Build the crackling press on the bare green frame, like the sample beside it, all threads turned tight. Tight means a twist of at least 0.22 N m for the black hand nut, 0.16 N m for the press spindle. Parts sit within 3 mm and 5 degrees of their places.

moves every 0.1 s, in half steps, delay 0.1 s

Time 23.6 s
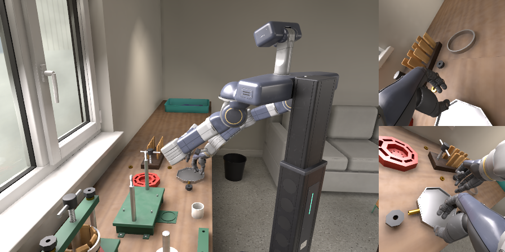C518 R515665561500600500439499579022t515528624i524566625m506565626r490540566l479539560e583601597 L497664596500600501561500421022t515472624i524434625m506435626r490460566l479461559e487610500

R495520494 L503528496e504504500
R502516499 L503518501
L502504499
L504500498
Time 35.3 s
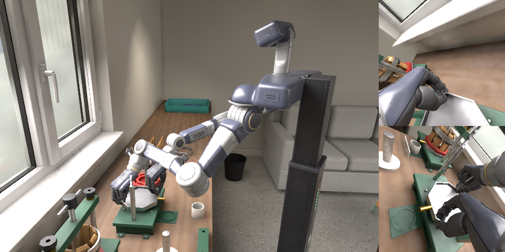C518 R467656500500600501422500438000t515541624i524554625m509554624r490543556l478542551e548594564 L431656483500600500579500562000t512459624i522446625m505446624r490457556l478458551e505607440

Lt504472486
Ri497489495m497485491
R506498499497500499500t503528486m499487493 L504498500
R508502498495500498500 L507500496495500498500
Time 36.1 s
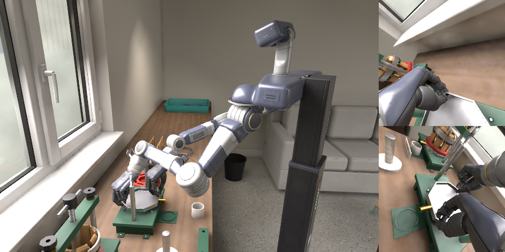C518 R468658499501600498422500438000t515541624i525554625m506554624r490543556l478542551e549595563 L432658483501600498578501562000t513459624i522446625m505446625r490457556l478458551e505607441

R504518500t501514495i498494498m499493497 L503518501t502485494i499509496m500505497
R504508500t499500500i499500500m499500500 L503508501t500501500i500501500m500501500
R505500502t499499500i500502500m499502500 L504500500t500501500i500498500m500498500
Rt499498500i500503500m500503500 L504500500499500498500t500502500i500497500m500497500
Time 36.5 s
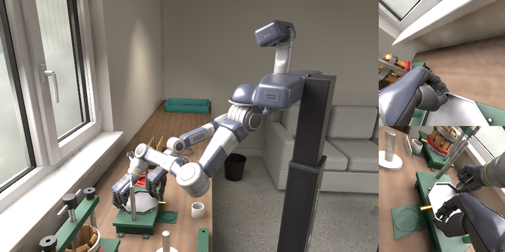C518 R468661499501600498422500438001t516539624i525555625m505555625r490543556l478542551e549596562 L432661483501600498579501562001t513461624i523445626m505445625r490457556l478458551e505608441

Rt500497500i500504500m500504500 Lt500503500i500496500m500496500
Rt500493500i500506500m500506500r500499502l500499502 Lt500507500i500493500m500494500r500501502l500501501
Ri500507500r500497503l500499504 Lt501509500r500503503l501503503
Ri500507501m501505501r500498506l500499503 Lt502509501r500501505l500501504
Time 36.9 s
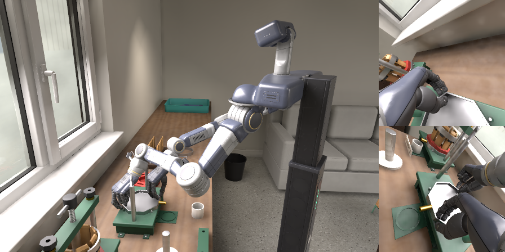C518 R468661499501600498422500438010t515535624i524559625m505560624r490542557l478541552e549596562 L432661482502600498578500562009t513464624i523440625m505440625r490458557l478459551e505608441

Ri499506501m501504501r500499504l501499505 Lt503508501i501499500m501499501r500501503l500501503
Rt500499500m501504501l501499504 Lr500500502l501501505
Rr500500502l501499504 L503490501r500500502
Rr500500502l500500502 L503470501r500500502l501500504
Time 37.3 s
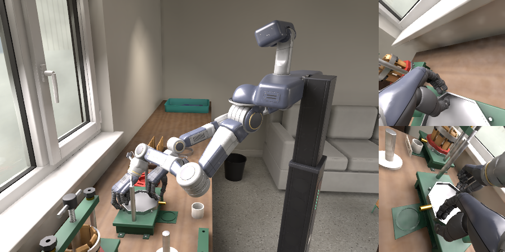C518 R468661499501600498422500438017t515532624i523564625m506564625r490540562l479539558e549596562 L432661482502600498579500562018t516471624i524438625m506438626r490459561l478461557e505608441

Rr500500502l500500501 L500458500t500498500r500500502l500500502
Ri500501500m500502501r500500502 L502458499t499496500r500500502
Ri500500501r500500502 L503468501r500500502
Rr500500502 Lr500500502
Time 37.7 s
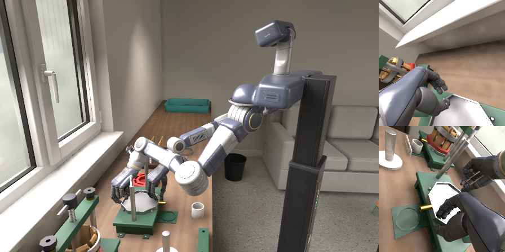C518 R468661499501600498422500438018t515532624i523565625m506564625r490540565l478539559e549596562 L432653482502600498579500562017t515470625i524438625m506438626r490459564l478461559e504606440

Ri500499500m500501501
Ri500499500 Lr500501501
hold
Ri500499500m500500501
Ri500499500
Lt500504501i500494502m500497501r500500501
Lt499517502i500480503m500486502r500502511l501501504
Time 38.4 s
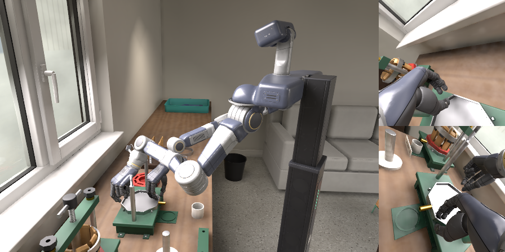C518 R468661499501600498422499438017t515532624i523563626m506564626r490540566l478539559e549596562 L432652482502600498579500562018t515470625i524436626m506438626r490460566l478461560e504605440

Lt500532501i499466501m499471502r498488541l501499526
Lt500535498i498466497m498467500r497454554l497476546
Lt501527496i497477495m498471497r497436540l492441539
Rm500499500 Li498490497m499483497r499447514l492439515
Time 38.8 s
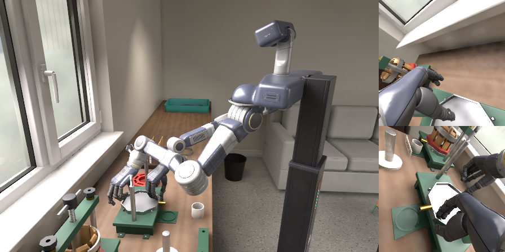C518 R468661499501600498422499438017t515532624i523563626m506564626r490540566l478539559e549596562 L432652482502600498579500562091t515506625i522398625m505402627r487421623l475437608e504605440

Ll497464497
Lr500490498l501489495
Ll500493497
hold
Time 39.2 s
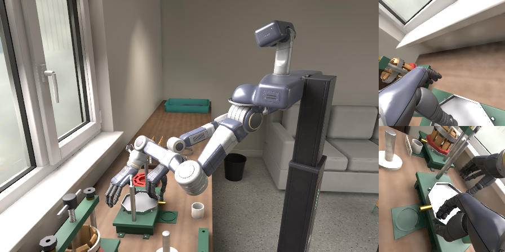C518 R468661499501600498422499438017t515531624i523563626m506563626r490540566l478539559e549596562 L432652482502600498579500562096t515512623i521395625m504394625r487394622l473401605e504605440

Ll499495497
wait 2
Ll500499500
hold
Rm500500499
hold
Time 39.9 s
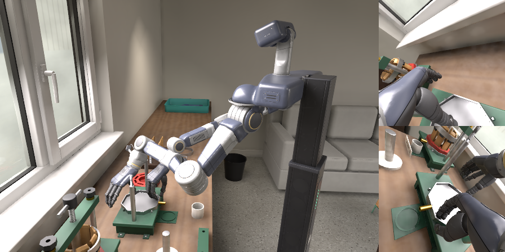C518 R468661499501600498422500438017t515531624i523563626m506563625r490540566l478539559e549596562 L432652482502600498579500562096t515512623i521395625m504394625r487393622l472395602e504605440

hold
Rm500499500
Ri501499499
hold
hold
Rm500500501
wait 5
R504476503
R505450504 L500496504t500490502i500504501m500505500r500504500l500503502
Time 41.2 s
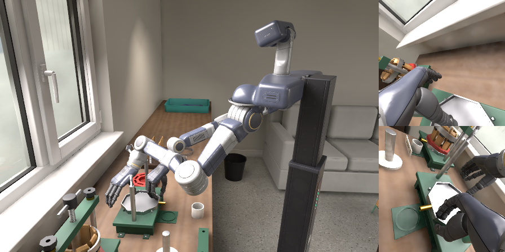C518 R468659499501600498422500438016t515531624i524562625m506562626r490540566l478539559e549596563 L432652482502600498579500562096t515512623i521395625m504394625r487393622l472395602e504605440

R508426516i499501501e490476541 L488490520t500483502i500512501m500512500r501512500l500509505e478488514
R516416530e492474558 L477486542t500484501m500512500r500512500e463480533
R526420554499504498500e503482575 L467484567500502500500t500489500i500508499m500512500r500512500l501509504e452480555
R536430572499508498500e514490587 L462486588502504499500t500491499i500508499m500512500r500512500l501510503e449478570
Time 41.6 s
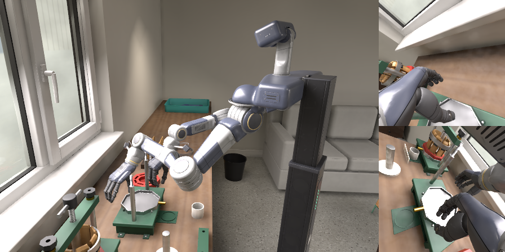C518 R471642506501600498421500439016t515531624i523563626m506562626r490540566l478539559e549591576 L427650491502600498579500561072t515495625i521408626m504408625r487406622l472405607e497602447

R542436580500514500500 L468492598502506499500t500498500i500505500m500506500r500506500l501509502e453480579
R546438582500520500500 L474498602504510500500t500489499i500504500r500505500l500505501e461484581
R546442582500524500500 L484506603504512500500t500498500i500503500m500503500r500503500l500503500e470486581
R546446582502526499500 L493512603504510498500t500495500m500502500r500504500e478488582
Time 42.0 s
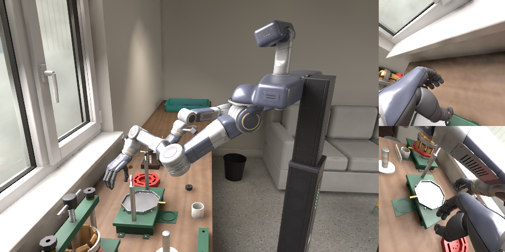C518 R479630522500600498414499449016t515531624i523563626m506562626r490540566l478539559e553590591 L421650511503600500582497557058t515487624i521414626m504414625r487414622l473414609e490599460

R548448583501526497500 L502520603504510498500t500488499i500508500m500506500e485492583
R549450585499526498500 L508526602504512498500t500502500i500502500m499502500r500501500
R549450585500526500500 L518532599504512498500
R552452586502526499500 L526536592505510497500m500499500
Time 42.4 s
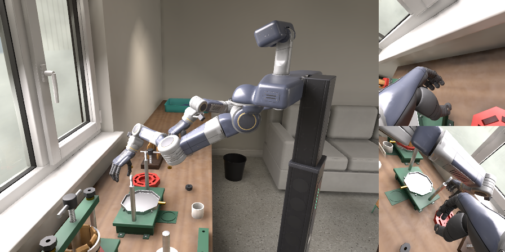C518 R491618542500600497405499469016t515531624i523563626m506562626r490540566l478539559e565588610 L423656537506600502587494549052t515485624i521418626m504418625r487417622l473416609e487597483

R554452585502526499500e545484551 L530536579504508498500
R553454583502526499500 L531534563504508498500
R553454583501524497500 L529528546504506498500
R555454584499524498500 L522520529502504499500
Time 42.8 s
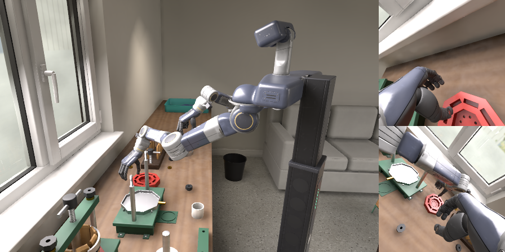C518 R501609559499600498401499486016t515531624i523563626m506562626r490540566l478539559e574586618 L428663551508600504590491544055t515488624i521418625m504418625r487417622l473416609e489599492

R557456583500526500500e560486541 L514510513
R557460583502526499500e561484538 L506502503
R557460583501526497500e561486534
R561460581499526498500e562490528
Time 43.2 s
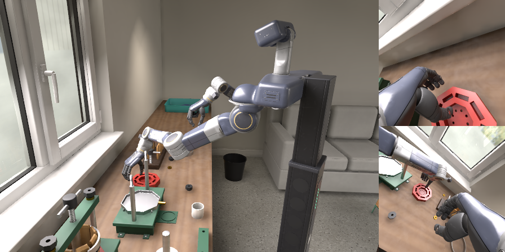C518 R514600577499600499400499506016t515531624i523563626m506562626r490540566l478539559e587584627 L431666554509600504590491543055t515488624i521418625m504418625r487417622l473416609e490599495

R561462581502526499500e566490526
R561464581502524499500e568490523
R564464579499524498500
R566466578499526498500e571490515
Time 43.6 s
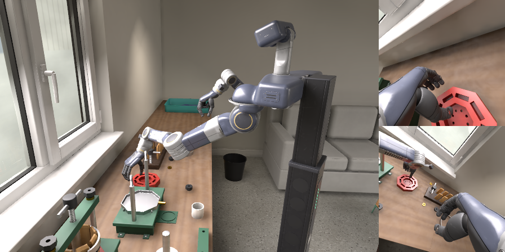C518 R528592595499600499403499525016t515531624i523563626m506562626r490540566l478539559e602582633 L431666554509600504590491543055t515488624i521418625m504418625r487417622l473416609e490600495

R566468578502526499500e584472514
R568470577502524499500e593468510
R571472575502524499500e600462501
R573474574500526500500e588474492
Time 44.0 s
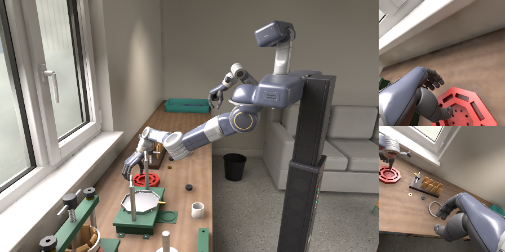C518 R543585613499600499410500544016t515531624i523563626m506562626r490540566l478539559e621577635 L431666554509600504590491543055t515488624i521418625m504418625r487417622l473416609e490600495

R575476574500526500500e580490485
R577480573501526497500e586478479
R579484569501526497500e584482474
R579488565500524500500e570502470
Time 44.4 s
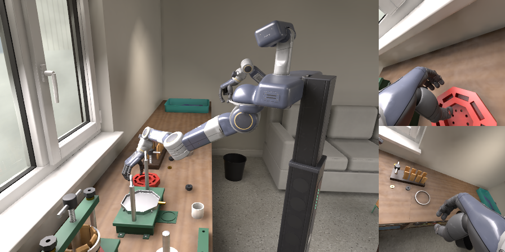C518 R560580630500600500421500561016t515531624i523563626m506562626r490540566l478539559e642573631 L431666554509600504590491543055t515488624i521418625m504418625r487417622l473416609e490600495

R575492556500522500500e555510471
R566498544502518499500e549512472
R552502529502512499500
R538504516
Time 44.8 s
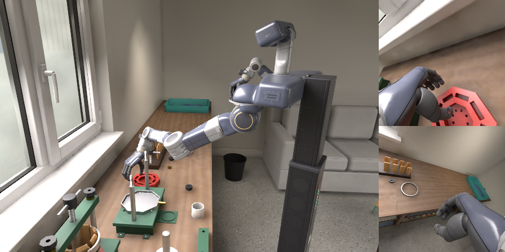C518 R576580641500600500431500572016t515531624i523563626m506562626r490540566l478539559e656574624 L431666554509600504590491543055t515488624i521418625m504418625r487417622l473416609e490600495

R519502506
R506500499
R501498497
hold
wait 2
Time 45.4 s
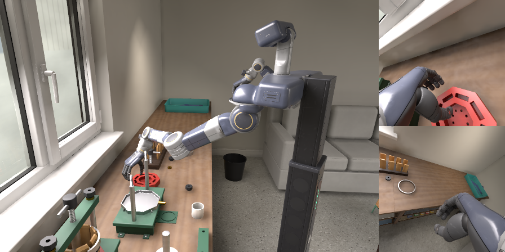C518 R579580643500600500432500573016t515531624i523563626m506562626r490540566l478539559e660576622 L431666554509600504590491543055t515488624i521418625m504418625r487417622l473416609e490600495

R500500496
R499500494 L500500496
hold
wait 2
L505512493
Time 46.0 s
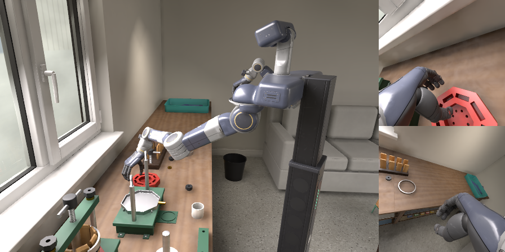C518 R579580642500600500432500573016t515531624i523563626m506562626r490540566l478539559e660576622 L431666554509600504590491543055t515488624i521418625m504418625r487417622l473416609e490600495

L508524489
L506532490
L502534495e505502506
L502530499
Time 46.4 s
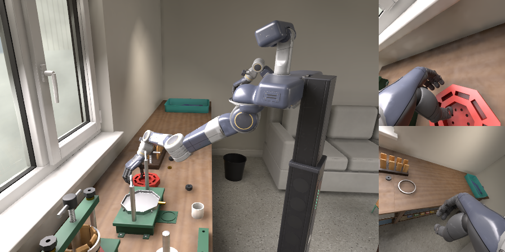C518 R579580642500600500432500573016t515531624i523563626m506562626r490540566l478539559e660576622 L432672552509600504590491543055t515488624i521418625m504418625r487417622l473416609e491602495

L502522499501502502500
L504512498
L501502497500500500500
hold
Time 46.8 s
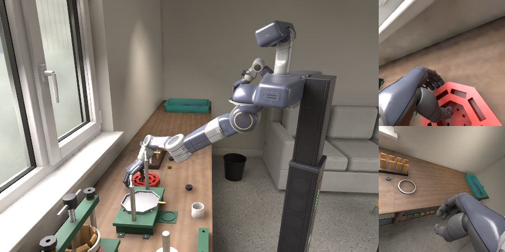C518 R579580643500600500432500573016t515531624i523563626m506562626r490540566l478539559e660576622 L432676552508600504590491542055t515488624i521418625m504418625r487417622l473416609e492602496

Lt500494500i500505500m500505500r500505500l500505500
hold
Li500505500m500505500r500505500l500505500
Lt500496500i500505500m500505500r500505500l500505500
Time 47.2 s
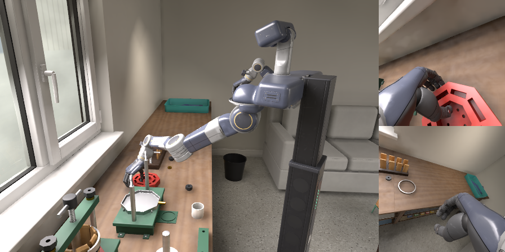C518 R579580643500600500432500573016t515531624i523563626m506562626r490540566l478539559e660576622 L431676552508600504590491542048t515484624i521421626m504422625r487421622l473420609e492602496

Lt500497500i500505500m500505500r500505500l500505500
Lt500497500i500505500m500505500r500505500l500505500
Lt500496500i500505500m500505500r500505500l500505500
Lt500501500i500505500m500505500r500505500l500505500
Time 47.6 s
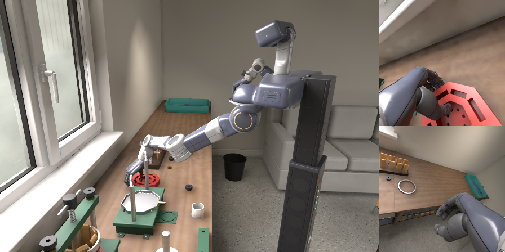C518 R579580643500600500432500573016t515531624i523563626m506562626r490540566l478539559e660576622 L432676552508600504590491542039t515481624i521427626m504428625r487427622l473425609e492602496

Lt500496499i500503499m500501499r500506500l500505500
Lt501482497i500508498m500503499r500504500
Lt502469491i500513496m500506497r500504499
Lt503466490i500515496m500507498r500505498
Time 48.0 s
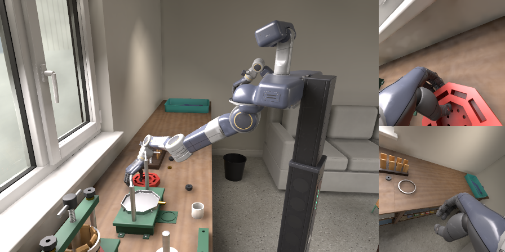C518 R579580642500600500432500573016t515531624i523563626m506562626r490540566l478539559e660576622 L431676552508600504590491542035t515480624i521430625m504430625r487431622l473432609e492602496

L501490497t503467489i499517495m500509497l500502500
L501472497
L499456498i499518495
L499448498t502467489r501504499
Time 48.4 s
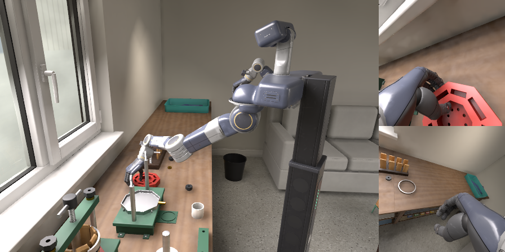C518 R579580643500600500432500573016t515531624i523563626m506562626r490540566l478539559e660576622 L432674552508600503590491542034t516479624i520430625m504430625r487431622l472433609e492602495

R503498496 L501456497
L502468499
hold
hold
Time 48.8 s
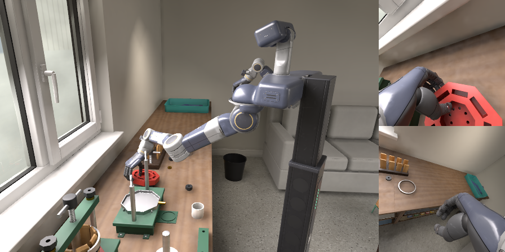C518 R579580642500600500432500573016t515531624i523563626m506562626r490540566l478539559e660576622 L431666552507600503590492542034t517479625i520430625m504430624r488432621l472434609e490600493

hold
hold
Lt500466488m500508498
L504494498
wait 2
